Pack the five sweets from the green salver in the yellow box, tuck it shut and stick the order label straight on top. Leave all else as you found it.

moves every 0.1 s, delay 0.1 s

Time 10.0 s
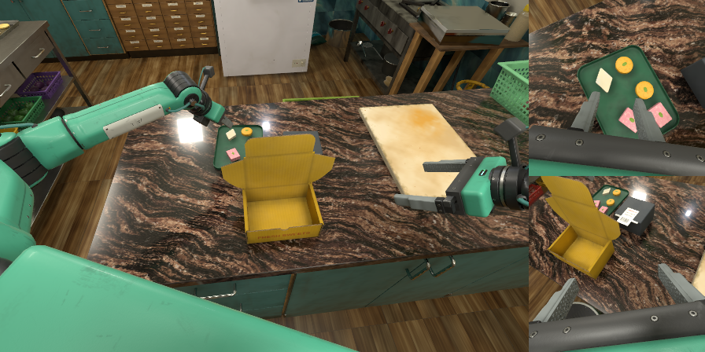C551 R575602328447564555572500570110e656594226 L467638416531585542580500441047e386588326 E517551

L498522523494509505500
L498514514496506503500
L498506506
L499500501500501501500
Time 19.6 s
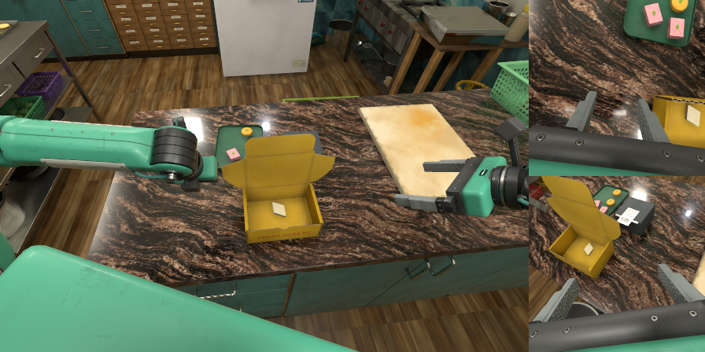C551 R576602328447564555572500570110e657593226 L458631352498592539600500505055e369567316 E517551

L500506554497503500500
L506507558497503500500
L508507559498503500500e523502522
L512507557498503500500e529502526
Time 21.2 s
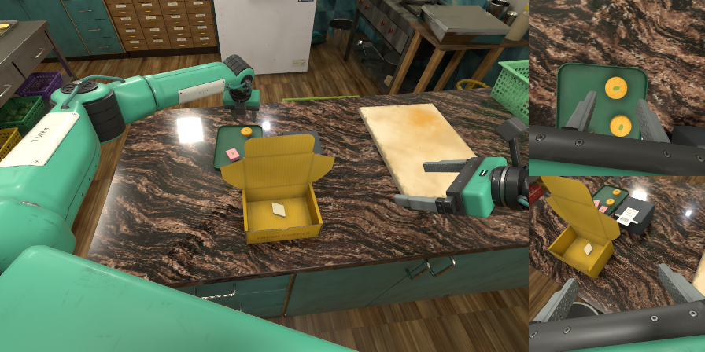C551 R575602328447564555572500570110e657593225 L482644428502596529600500495055e419576345 E517551

hold
hold
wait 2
L500499498
hold
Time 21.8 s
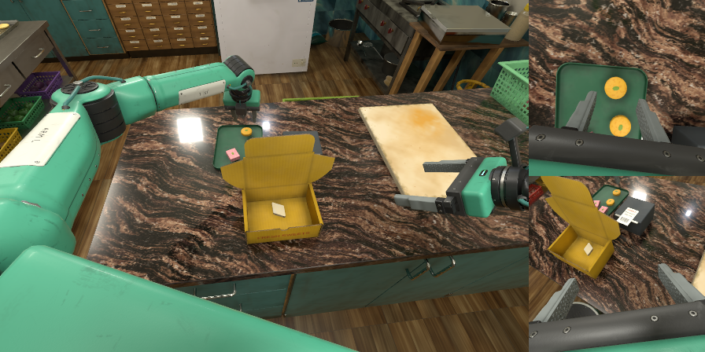C551 R575602328447564555572500570110e657593225 L482644428502596529600500495055e419576345 E517551

L500499499
hold
hold
L499504500
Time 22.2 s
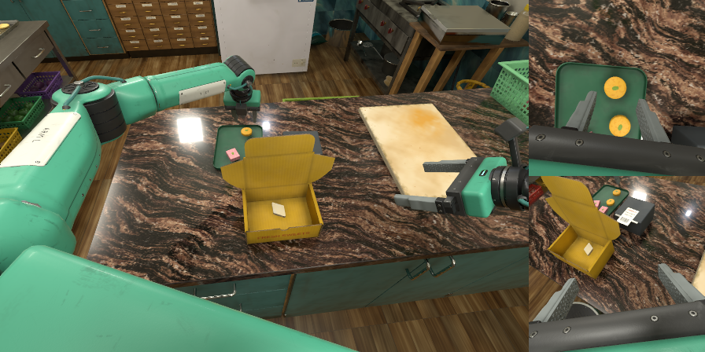C551 R575602328447564555572500570110e657593225 L483644428501596529600500495055e419576345 E517551

L499510502
R499499499 L500519505
L500525506
L499527505
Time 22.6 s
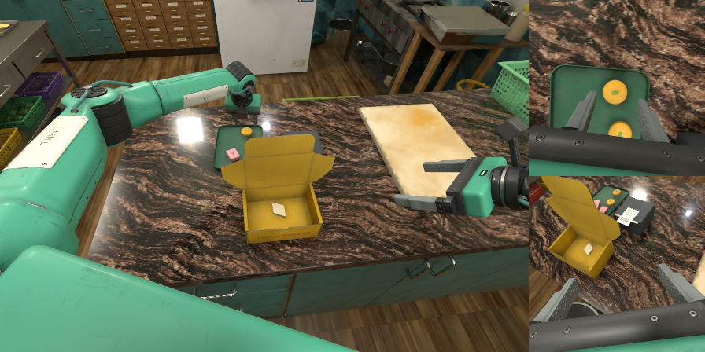C551 R575602328447564555572500570110e657593225 L483652430501596529600500495055e423580346 E517551

L499523503
L499515500
L500508499
L500502499
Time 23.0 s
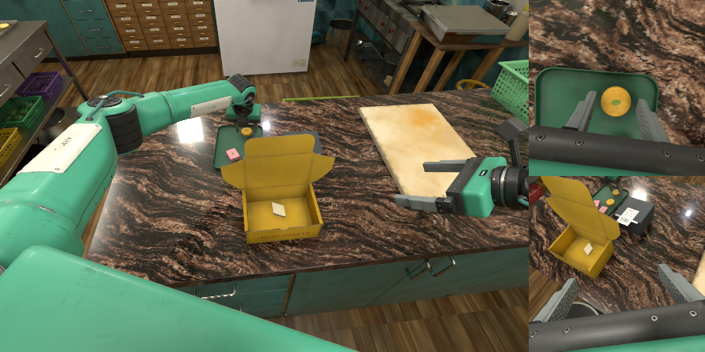C551 R575602328447564555572500570110e657593225 L483660431502596529600500495055e426583345 E517551

L499500499
L499499499500500500483
hold
L499499499
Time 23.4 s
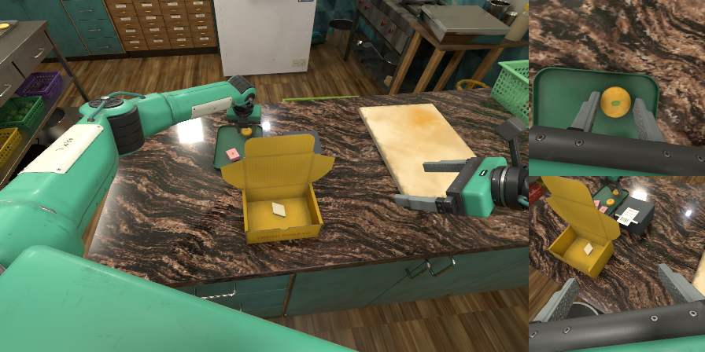C551 R575602328447564555572500570110e657593225 L483660432502596529600500494040e426583345 E517551

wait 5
L498499499
hold
hold
hold
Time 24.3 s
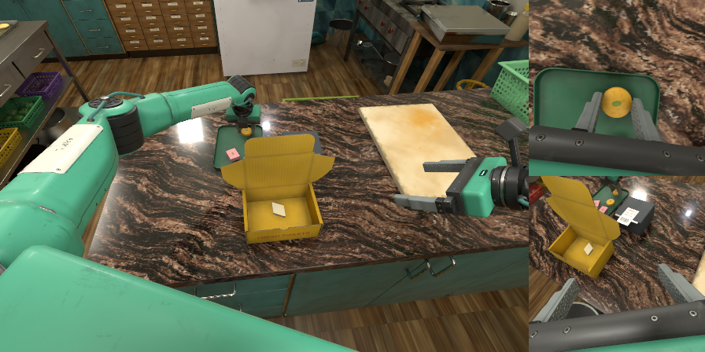C551 R575602328447564555572500570110e657593225 L482660432502596529600500495040e426583345 E517551

L500493498
L499487498
L496477495
L492469489
L483463480e468479497
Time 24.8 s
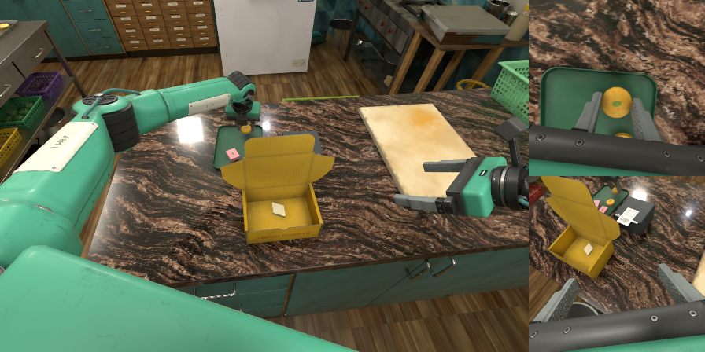C551 R575602328446564555572500570110e656593225 L482653430502596529600500494040e420579345 E517551

L476461471
L472460464
L471461461
L473463458
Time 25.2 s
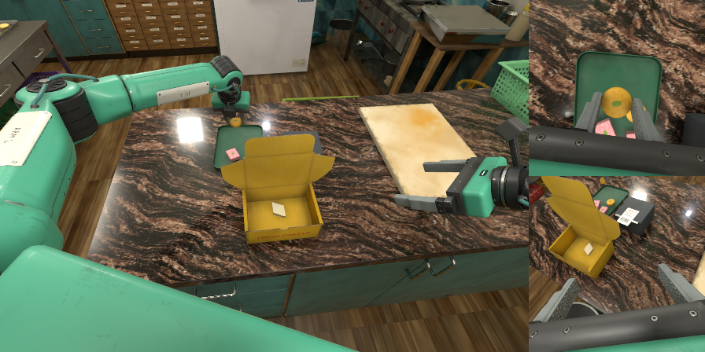C551 R575602328446564555572500570110e657593225 L472637417502596529600500495040e400570339 E517551

L478466455
L486470450
L494476445
L500479441500500500500e478491485
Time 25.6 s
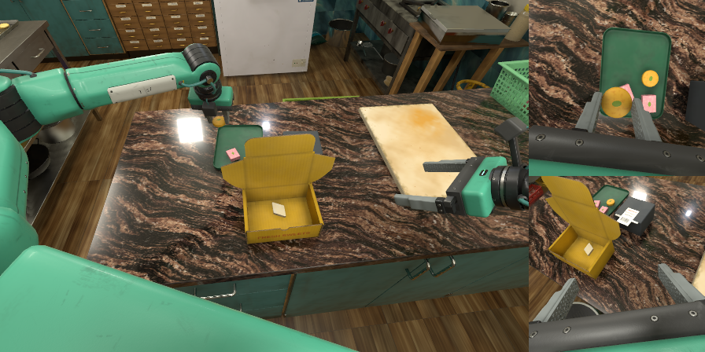C551 R575602328446564555572500570110e657593225 L465624397502596529600500495040e384565330 E517551

L503480440e482491487
L503481439e486493489
L503482439e489493491
L503482439499499500500e492494493
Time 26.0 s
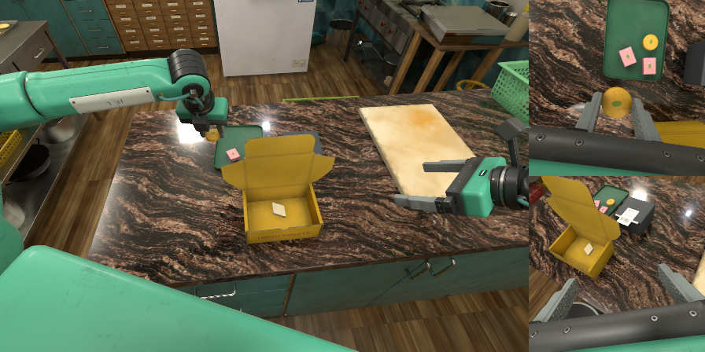C551 R575602328446564555572500570110e657594226 L466615372502595530600500495040e377561325 E517551

L504482440e495493496
L511488446
L520498455
L534511469499499500500
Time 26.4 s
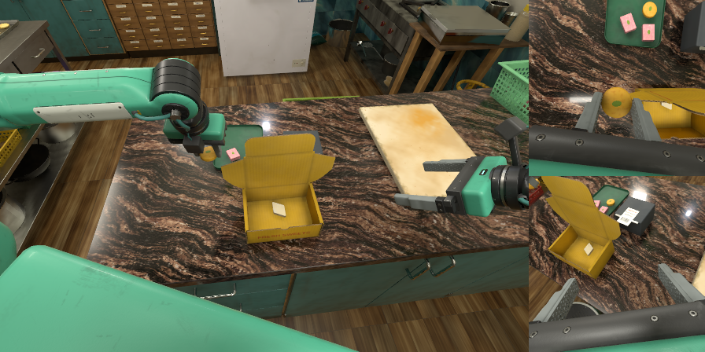C551 R575601328447564555572500570110e657593226 L470609348501595530600500496040e378559326 E517551

L545523481
L551530487
L552531489e558518530
L552530488500499500500
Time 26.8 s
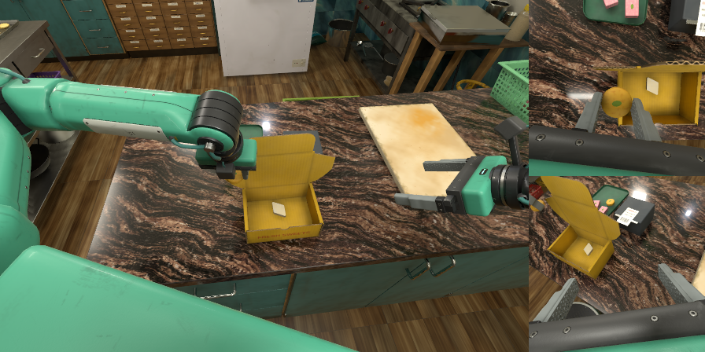C551 R575602328447564555572500570110e657593226 L489620341501596529600500497040e400567340 E517551

L552530488
L551530489
L546527491500500499500
L534520493
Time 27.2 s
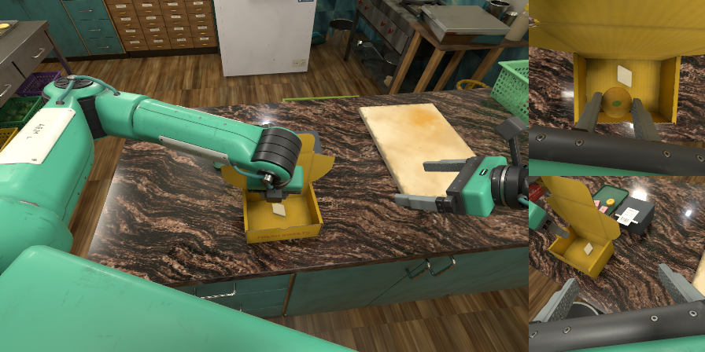C551 R575602328447564555572500570110e657593226 L508632337500596529600501498040e420574346 E517551

L521513495e524509501
L509506497500500499500e511501501
Le503500500
hold
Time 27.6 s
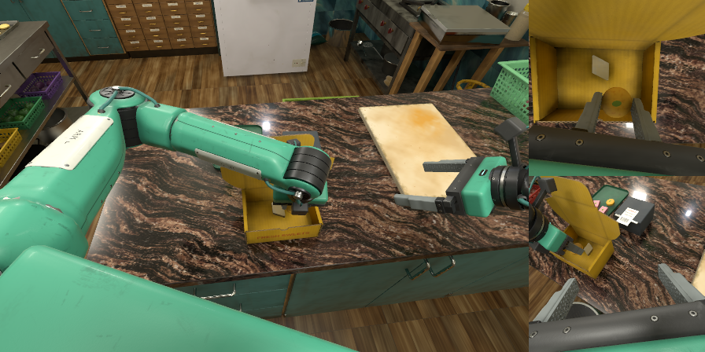C551 R575602328446564555572500570110e656593226 L519639336500596529600500498040e431579347 E517551

L499498500
hold
hold
hold
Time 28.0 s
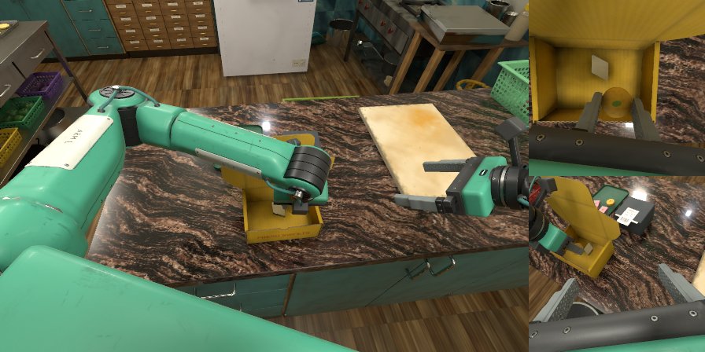C551 R575602328446564555572500570110e656593226 L519638336500596529600500498040e431579347 E517551

L499499500
hold
hold
hold
L498505499
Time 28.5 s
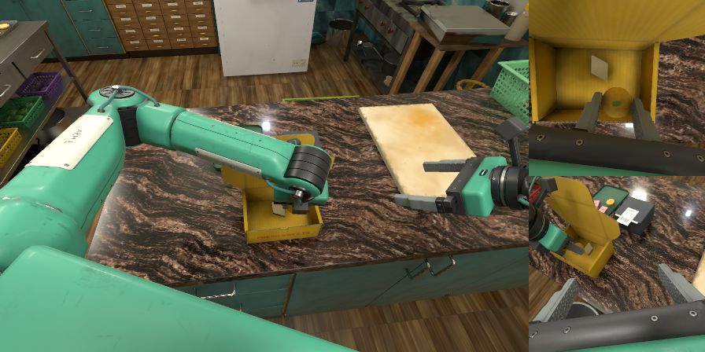C551 R575602328446564555572500570110e656593226 L519638336501596529600500498040e431579347 E517551

L498512499
L498521499
L499528500
L499531500
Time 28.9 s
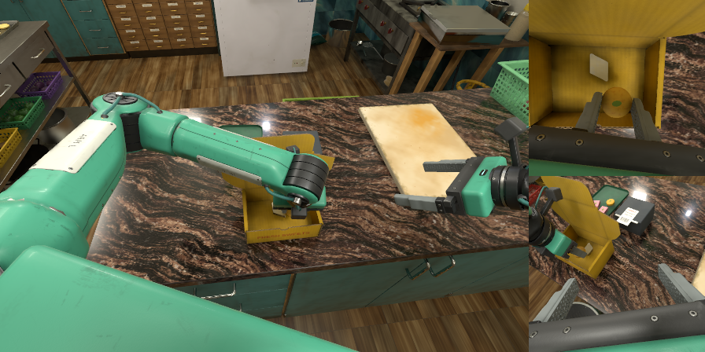C551 R575602328446564555572500570110e656593226 L519647336500596529600500498040e431584346 E517551

L499529499
L498523499
L498517499e501506498
L498512499
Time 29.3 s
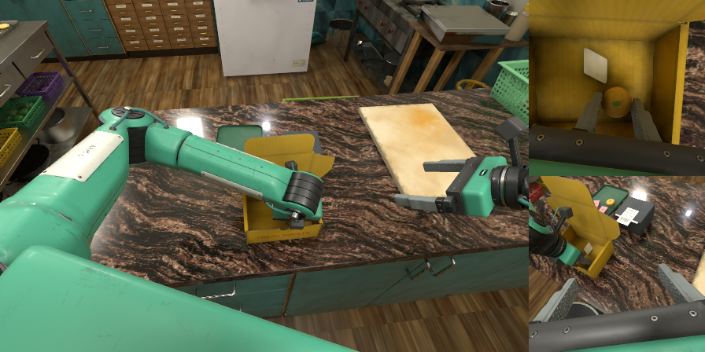C551 R575602328446564555572500570110e656593226 L519658336500596529600500498040e432589345 E517551

L499507499500499500508
hold
hold
L499499500
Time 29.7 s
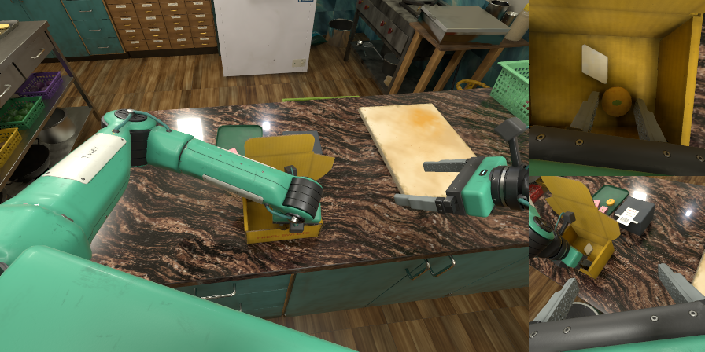C551 R575602328446564555572500570110e656593226 L519660336500596529600500499048e432590344 E517551

hold
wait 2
L499494499
L499487499
L499475499
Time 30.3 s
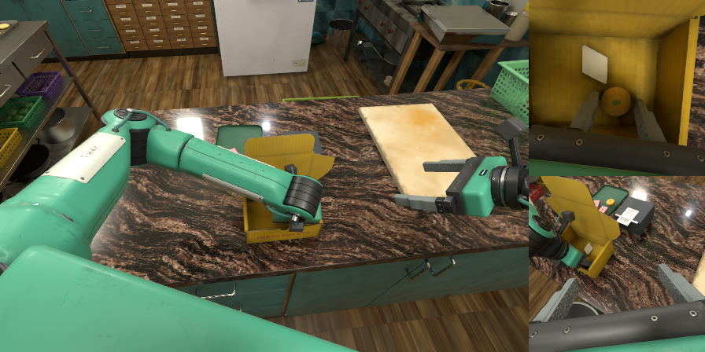C551 R575602328446564555572500570110e656593226 L519657336500596529600500499048e432589345 E517551

L498464500
L497453502
L496446504500501500506e496470507
L493442509e491464507
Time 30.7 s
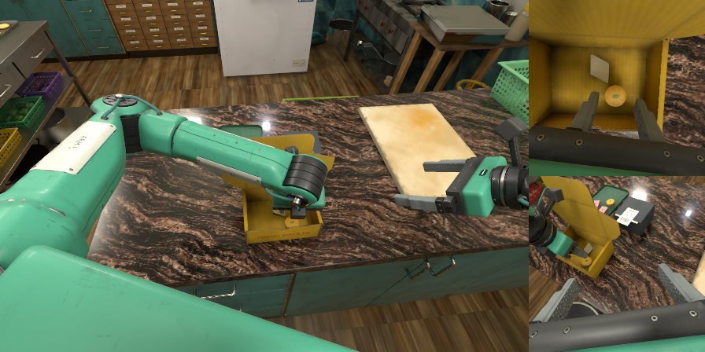C551 R575602328446564555572500570110e656593226 L519638337500596529600500498054e430579347 E517551

L489441514500500500500
L486441517
L486441518
L486441518
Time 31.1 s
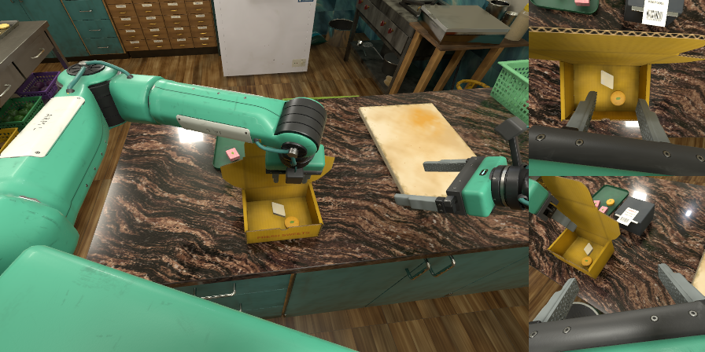C551 R575602328446564555572500570110e657593226 L514613344501596529600500498054e424564348 E517551

L486442519
L486450521e484473497
L485462526500501500500e484477495
Re500502501 L484485535e483493495
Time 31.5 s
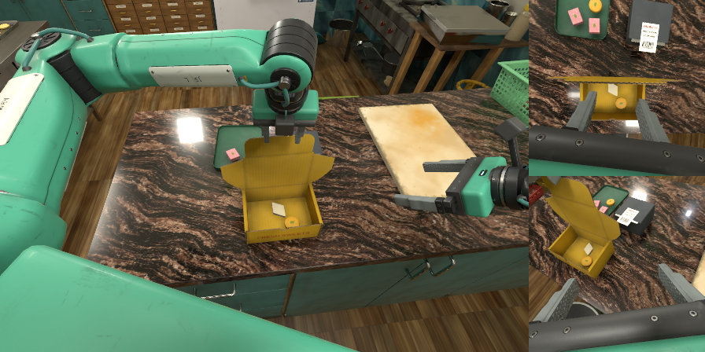C551 R575601328447564555572500570110e657593226 L508591354501596529600500497054e417552347 E517551

L483506543
L482521549
L482530551
L482533551
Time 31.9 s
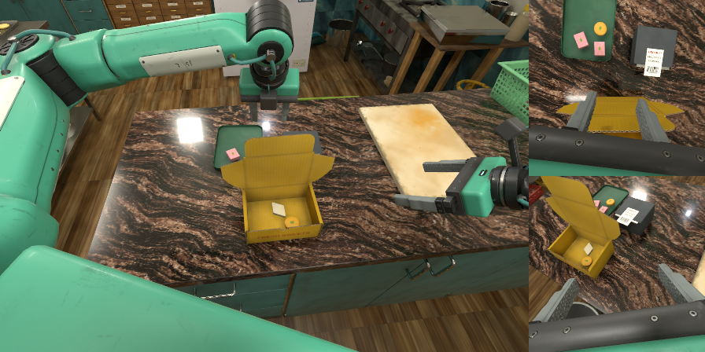C551 R575602328447564555572500570110e657593225 L501599374501596528600500497054e410557345 E517551

L483535548
L484541542
L485546537501501500500
L486551534e502520499
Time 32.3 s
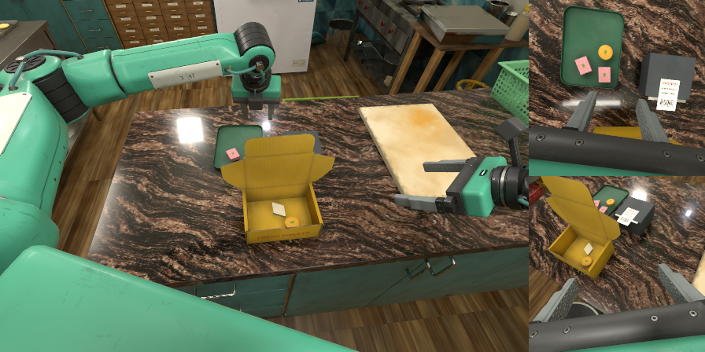C551 R575602328447564555572500570110e657593225 L494616393501596528600500497054e407565343 E517551

L486553531501501500500e503519499
L487552529501502500500
L488548526
L491536520
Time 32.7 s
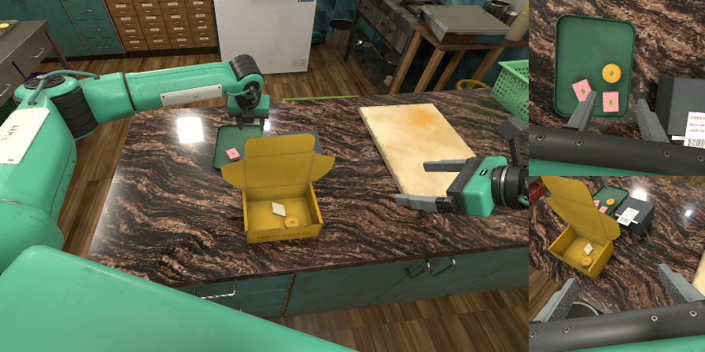C551 R575602328447564555572500570110e657593225 L488638406501596528600500495054e409573343 E517551

L494523512
L498511505
hold
hold
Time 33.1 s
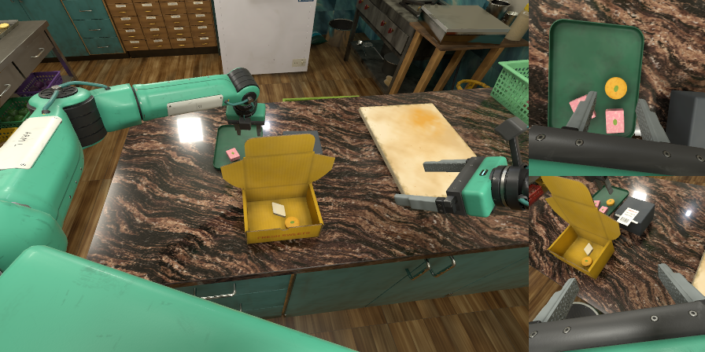C551 R575602328447564555572500570110e657593225 L487644410502596529600500495054e410576343 E517551

hold
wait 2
L499500498
hold
hold
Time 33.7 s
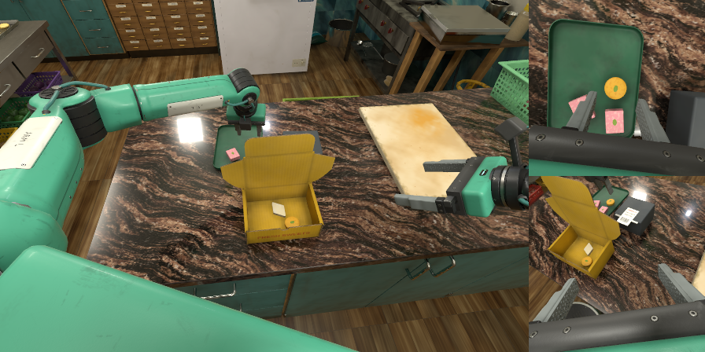C551 R575602328447564555572500570110e657593225 L487644410501596529600500495054e410576343 E517551

hold
L500504500
L500511502
L500520505
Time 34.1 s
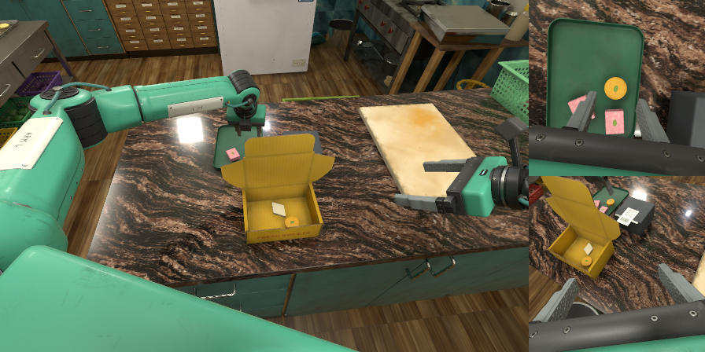C551 R575602328447564555572500570110e657593225 L487647410501596529600500495054e411578343 E517551

L499525506
L499526505
L499523502
L500515500
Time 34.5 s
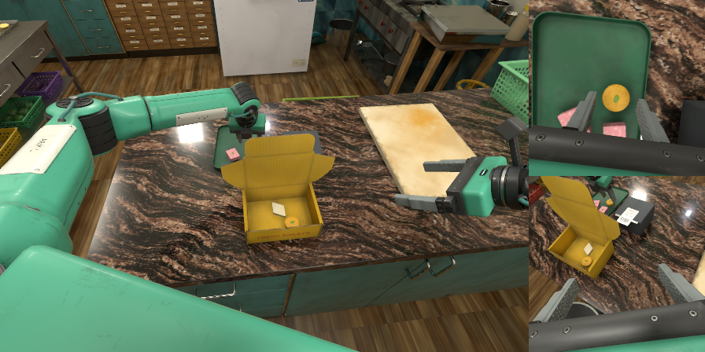C551 R575602328447564555572500570110e657593225 L487658413501596528600500495054e414583342 E517551

L499508500
L499503499
L499500499
hold
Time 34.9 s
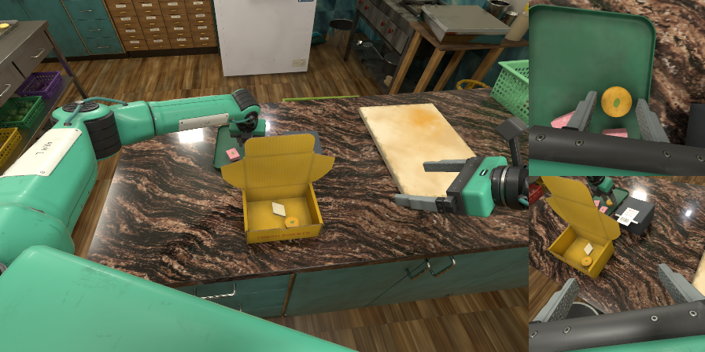C551 R575602328447564555572500570110e657593225 L487660413501596529600500495054e415584342 E517551

L500498499500500500484
L500499499
hold
L499499499
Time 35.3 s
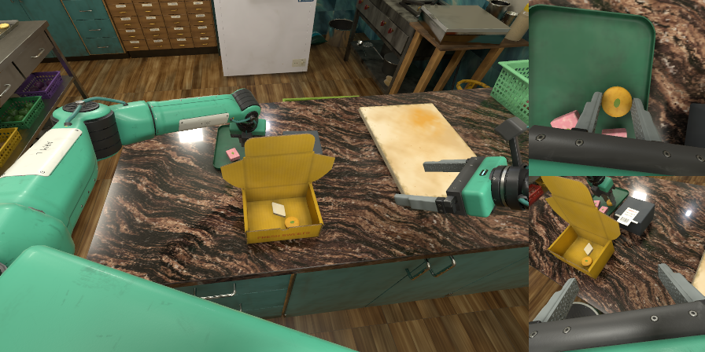C551 R575602328447564555572500570110e657593225 L487660413501596529600500495040e415584342 E517551

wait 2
L499493499
L499486498
L497476494
L494468486
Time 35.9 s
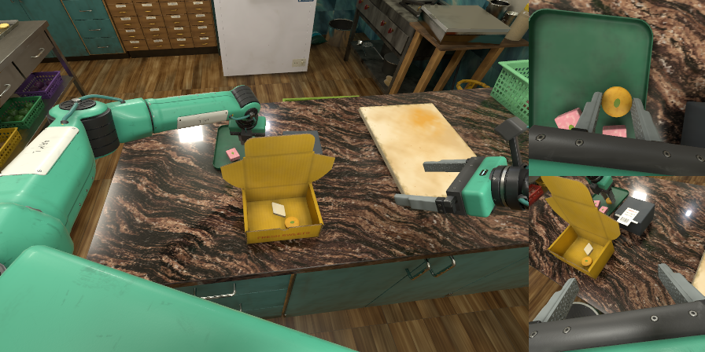C551 R575602328446564555572500570110e657593225 L486655412501596529600500495040e413582342 E517551

L490461474
L486458464e469480492
L483458456e466480489
L482458453500500500500e466480487
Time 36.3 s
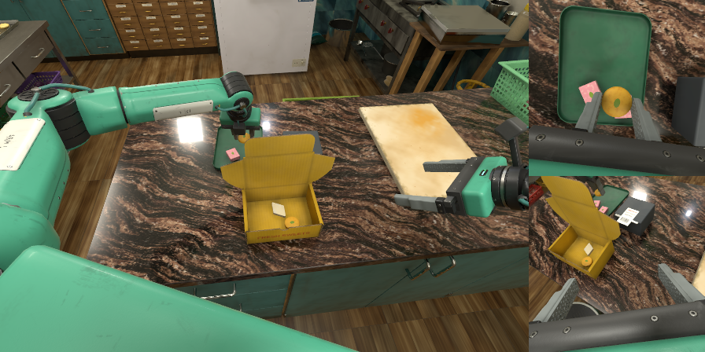C551 R575602328446564555572500570110e657593225 L482638398502596529600500495040e399574339 E517551

L482458452
L482457452
L482457452
L483458452
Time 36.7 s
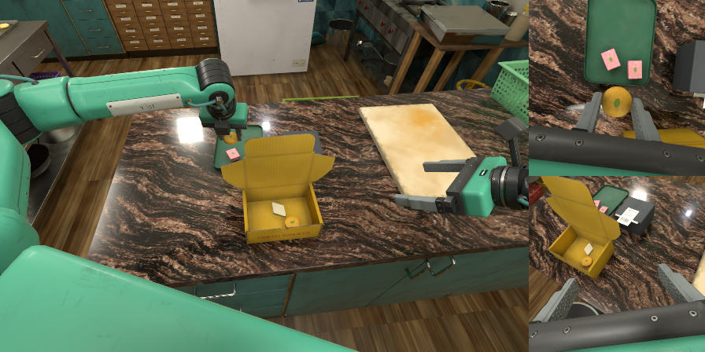C551 R575602328446564555572500570110e657593225 L474620377502595530600500495040e386566331 E517551

L488463450
L495471448499499500500e490485493
L507485446499498500500e503492502
L519498446499498500500e517499512
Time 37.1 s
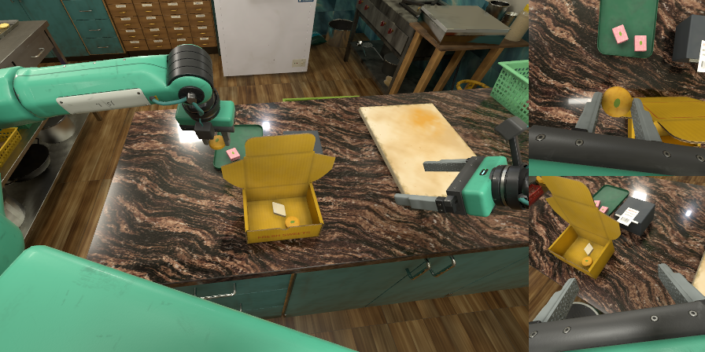C551 R575601328447564555572500570110e657593226 L473607356502595530600500496040e381560328 E517551

L529513453499498500500
L534526462
L538538473499499500500
L540545480
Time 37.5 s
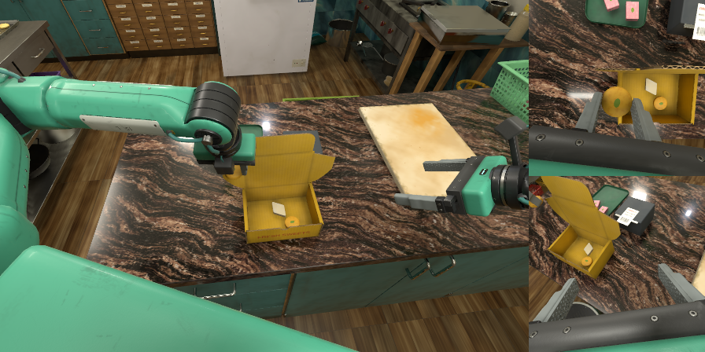C551 R575602328447564555572500570110e657593226 L487618340501596529600500498040e395567338 E517551

L539546484
L536543486500500500500
L527533489e534521507
L517520492
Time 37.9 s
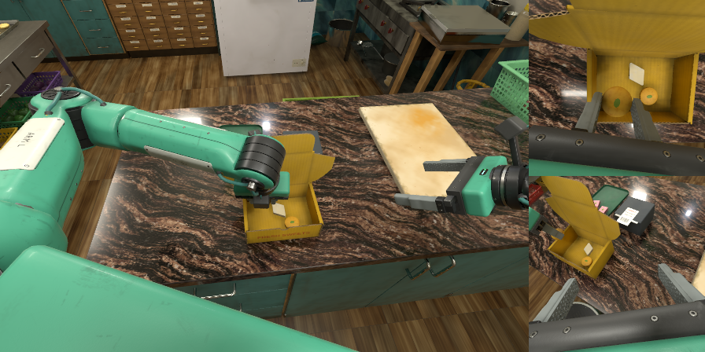C551 R575602328447564555572500570110e656593226 L502636335500596529600501499040e413579343 E517551

L507509496
hold
hold
hold
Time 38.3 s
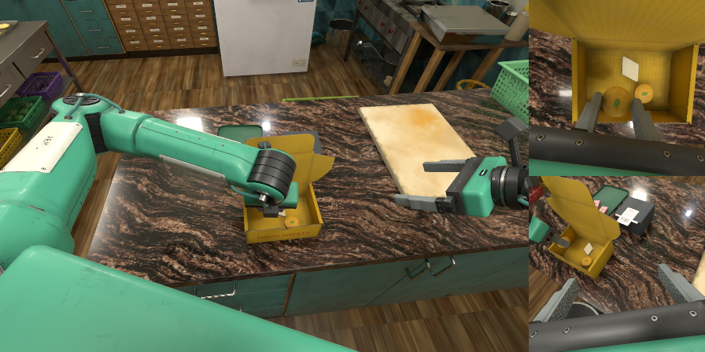C551 R575602328447564555572500570110e657593226 L504639334500596529600500498040e416581344 E517551

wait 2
L499504499
L499511499
L499521499
L499529499
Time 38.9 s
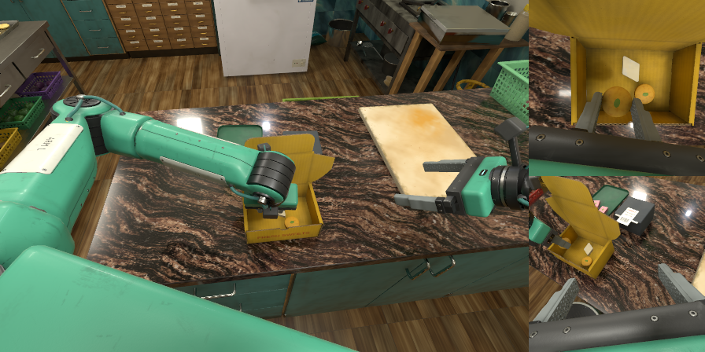C551 R575602328446564555572500570110e657593226 L504642334500596529600500498040e415583343 E517551

L499531499
L499529499e501513496
L499523499e502509497
L499518499
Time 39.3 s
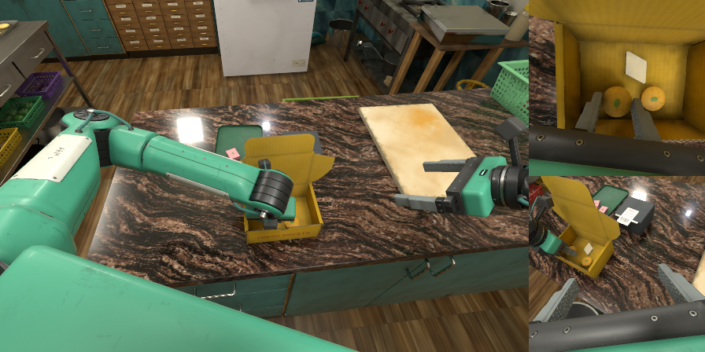C551 R575602328447564555572500570110e657593226 L504655334500596529600500498040e416589341 E517551

L499511499
L499507500500500500508
hold
hold
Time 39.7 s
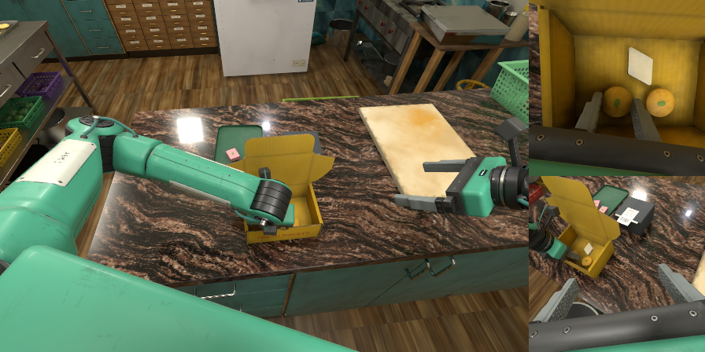C551 R575602328446564555572500570110e657593226 L504660334500596529600500498044e416591340 E517551

hold
L499499499
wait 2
L499495499
L499488499
L499476499
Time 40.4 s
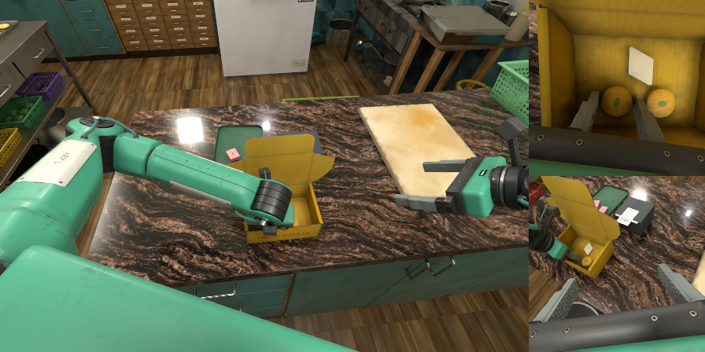C551 R575602328446564555572500570110e657593226 L504659334500596529600500498048e416590341 E517551

L498466500
L493460501e494478505
L485460502501499500500e486475503
L470467506501497500500e469477496
